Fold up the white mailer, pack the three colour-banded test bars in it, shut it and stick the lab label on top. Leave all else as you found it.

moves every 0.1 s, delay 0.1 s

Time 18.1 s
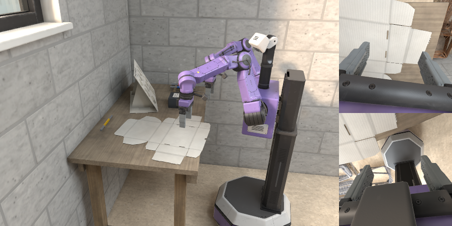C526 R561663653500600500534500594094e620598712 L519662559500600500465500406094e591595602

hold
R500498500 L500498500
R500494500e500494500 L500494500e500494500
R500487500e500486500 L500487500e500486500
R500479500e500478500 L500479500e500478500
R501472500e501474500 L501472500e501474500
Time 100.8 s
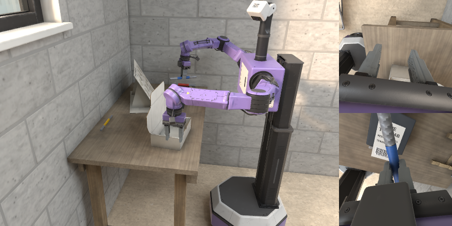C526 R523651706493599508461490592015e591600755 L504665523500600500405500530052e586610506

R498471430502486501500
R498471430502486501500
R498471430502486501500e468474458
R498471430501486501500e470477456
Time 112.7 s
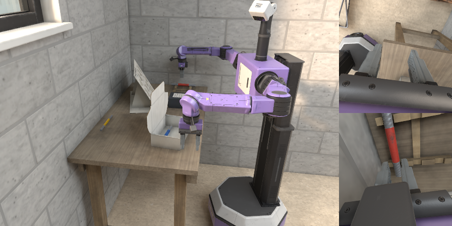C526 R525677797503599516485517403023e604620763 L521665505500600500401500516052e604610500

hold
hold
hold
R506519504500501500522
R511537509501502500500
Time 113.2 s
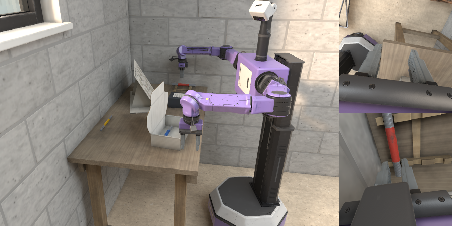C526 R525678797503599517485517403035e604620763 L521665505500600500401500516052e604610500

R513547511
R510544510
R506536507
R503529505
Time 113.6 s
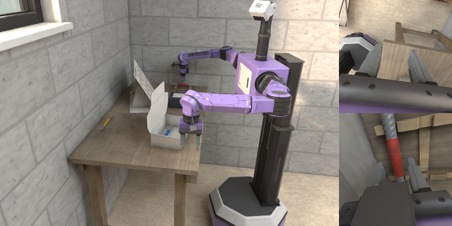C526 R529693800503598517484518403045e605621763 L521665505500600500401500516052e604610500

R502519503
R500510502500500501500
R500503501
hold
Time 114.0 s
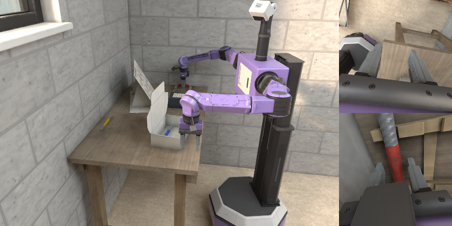C526 R529698801503598517484518403045e603621763 L521665505500600500401500516052e604610499

hold
hold
R500500500500500500460
R500500500500500500460
R500500500500500500463
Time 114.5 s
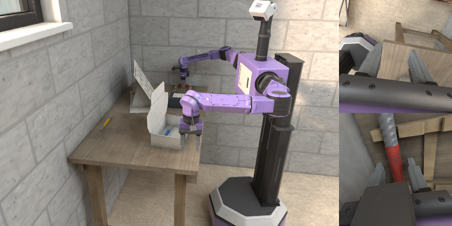C526 R529698801503598517484517403022e604621763 L521665505500600500401500516052e604610499

hold
R500490499
R500472496
R499458485500503500500
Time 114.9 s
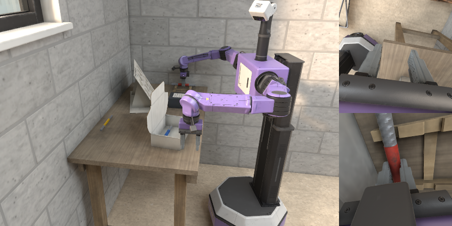C526 R529696801503598517484517403020e605621763 L521665506500600500401500516052e604610500

R499454468499507501500
R499461451499512502500
R499474437499515502500
R499485429498518502500
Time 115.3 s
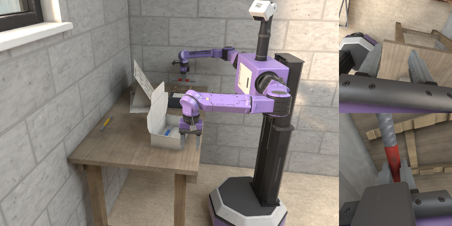C526 R529683787503599516472516405020e610622764 L521665505500600500401500516052e604610500

R499491425498519502500
R499492424498519502500
R499492423498519503500
R499492423498519503500
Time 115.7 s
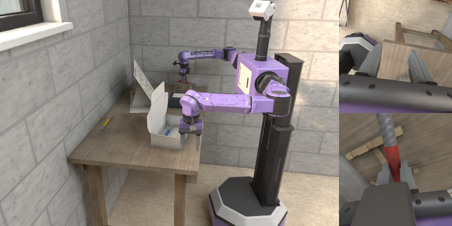C526 R528681763503599514452514413020e610622764 L521665505500600500401500516052e604610500

R500492423498520503500
R500492423498520502500
R500492423498520502500
R499493423497519502500
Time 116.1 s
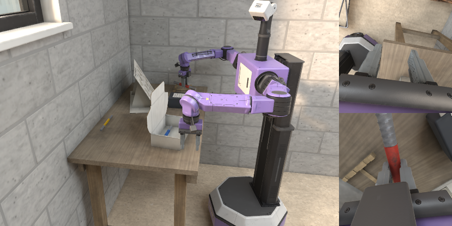C526 R528679738503599511433510427020e604620763 L521665505500600500401500516052e604610500

R499493423498519503500e466493493
R500493424498519503500e463494490
R500493424498519503500e458495486
R500492424497519503500e456492482
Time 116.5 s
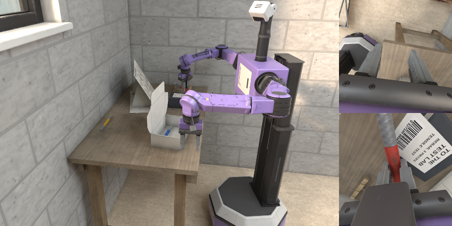C526 R527677713502600509418507443020e592617760 L521665505500600500401500516052e604610499

R500492423497519503500e453487477
R500493423497520503500e451485472
R500493424498520503500e450485467
R499492424498520503500e451485463
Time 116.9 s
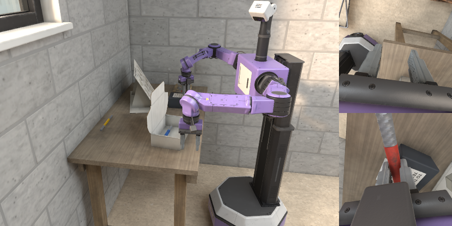C526 R527675688500600506407502463020e576613752 L521665505500600500401500516052e604610500

R499492424498519503500e451486456
R498493424498519503500
R496494424498518502500
R492496424498517502500
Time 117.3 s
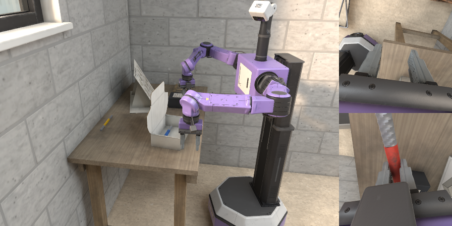C526 R526674663498600505401499485020e560608736 L521665505500600500401500516052e604610500

R488497425498516503500e464490437
R484499426498516503500e469495435
R481501426497515503500e474499433
R478502428498513503500e479502430
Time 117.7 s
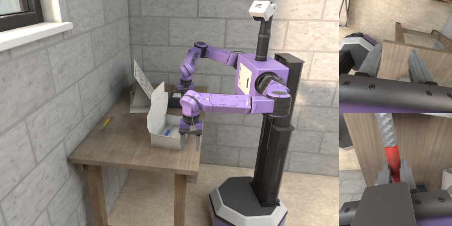C526 R521674638497600504400497504020e549605715 L521665505500600500401500516052e604610499

R476503428498512503500
R474503429498512502500
R474504429498512502500e496511425
R473504430498512503500e502514422
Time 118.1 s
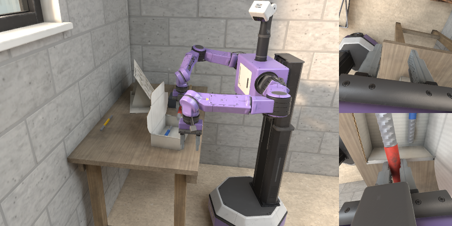C526 R512676615496600503402495518020e545607690 L521665505500600500401500516052e604610499

R473504429498512503500e511518419
R478502441498510503500e515516430
R488500463
R495498484
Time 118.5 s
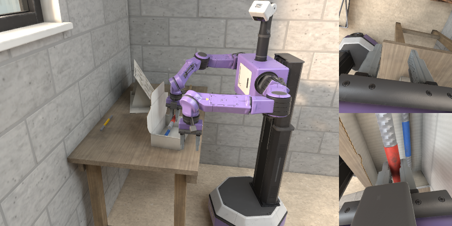C526 R505678595494600503405494529020e548613667 L521665505500600500401500516052e604610499

R499498497499501501500
hold
R500498501
R500502500
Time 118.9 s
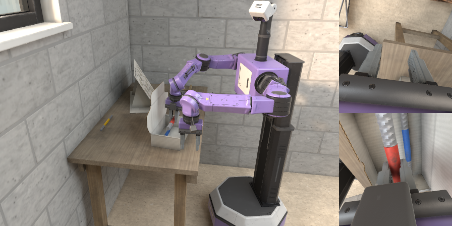C526 R504678594493600502405493530020e549613666 L521665505500600500401500516052e604610500

R499520500
R497540501
R496553502
R496553502e503531493
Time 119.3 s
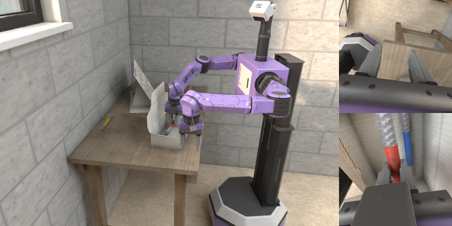C526 R503688594494600502405493530020e549618664 L521665505500600500401500516052e604610499

R497543502
R498530501
R499516501
hold
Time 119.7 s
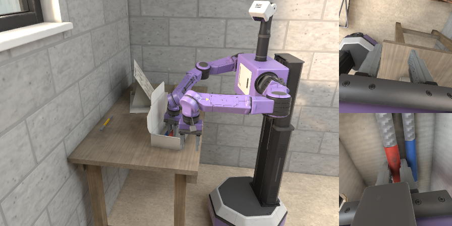C526 R502701595494600502405493530020e550626662 L521665505500600500401500516052e604610499

hold
hold
R500501500500500500510
hold
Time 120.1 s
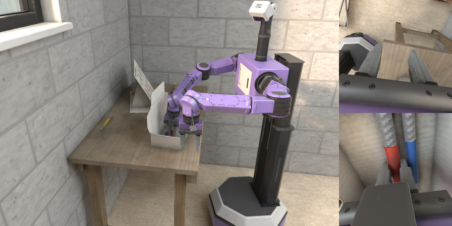C526 R502701595493600502405493530022e550626662 L521665505500600500401500516052e604610500

hold
hold
R500486501
R500462501
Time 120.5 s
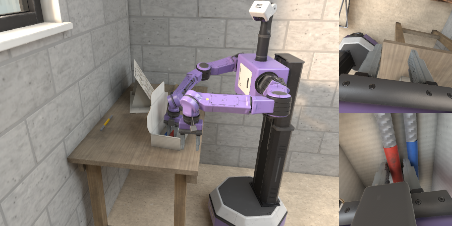C526 R502700594493600502405493530030e550626662 L521665505500600500401500516052e604610500

R501440503e493468514
R504429506
R511434518500502500500
R521447536500504499500
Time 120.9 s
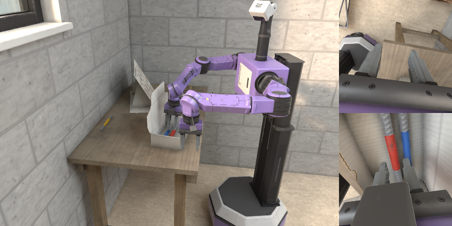C526 R504680596493600502405492530030e548614668 L521665505500600500401500516052e604610500

R529461552500505499500e491463568
R535468561499506498500e496467575
R537471565499506498500e503471575
R537472565500507498500e510473572
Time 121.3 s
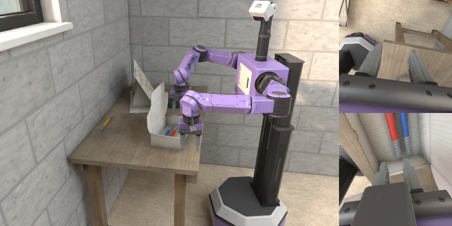C526 R513668614493600501407493536030e546602692 L521665505500600500401500516052e604610500

R534472566501507498500
R530471566501507497500
R523469568500507497500e527482565
R515467569500507497500e531487563
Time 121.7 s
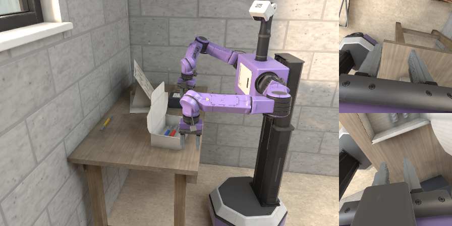C526 R524658636495600501410495543030e552594715 L521665505500600500401500516052e604610500

R507466570500507498500e534492559
R500465569500507498500e535495553
R495464568500507498500e535499547
R492463568501507498500
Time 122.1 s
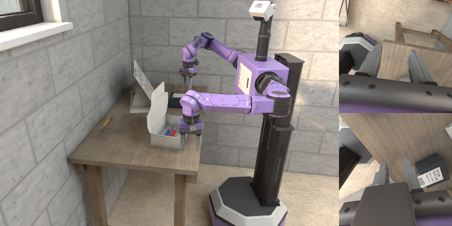C526 R525646659496600500414496551030e564592734 L521665505500600500401500516052e604610500

R490463568501506498500
R489463569501506498500
R489463568500506498500e530504527
R489463569500507499500
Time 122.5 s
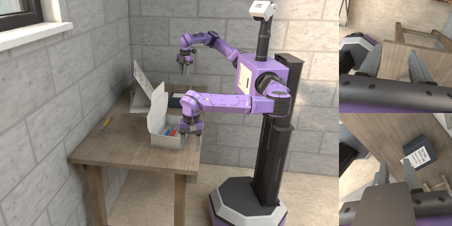C526 R521634681498600501418498557030e575592745 L521665505500600500401500516052e604610500

R489463568500507499500
R489463569500507499500
R489463568500507498500
R489463568500507499500e513497506
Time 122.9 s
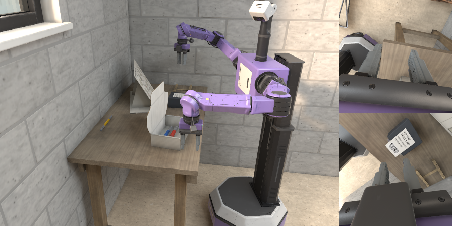C526 R518622704499600499422499563030e583593750 L521665505500600500401500516052e604610500

R491469557501505499500
R495481536
R498491517
R499498505
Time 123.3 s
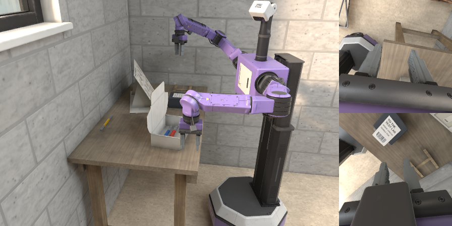C526 R516614718500600500425500566030e586592751 L521665505500600500401500516052e604610499

hold
hold
hold
hold
